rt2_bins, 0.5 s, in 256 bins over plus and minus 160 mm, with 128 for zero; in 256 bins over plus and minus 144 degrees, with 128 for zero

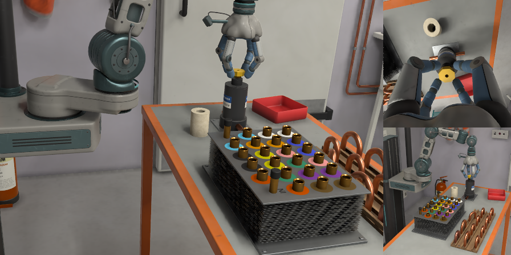R 560 1 177, 0 0 -100, 82 58 0, 47, tips 0 -33 157, 33 0 157, 0 33 157, -33 0 157. Base. Camera 44 -1222 531, 28 88 -38, 96 -28 6

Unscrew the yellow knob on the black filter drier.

0 128 128 128 128 128 72 181 128 128 128 128 128 128 128 128 128 128 128 128 128 128 128
